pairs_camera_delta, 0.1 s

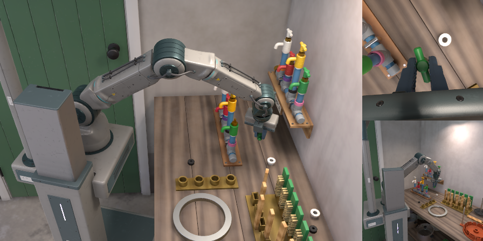R 298 53 1460, 12 59 80, 90 28 -33, 17. Base. Camera 1898, 1 -76 -64

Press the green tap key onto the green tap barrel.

position x=-32 y=-35 z=-10 rotation rx=+0.0 ry=-6.7 rz=-5.3 grip=-17
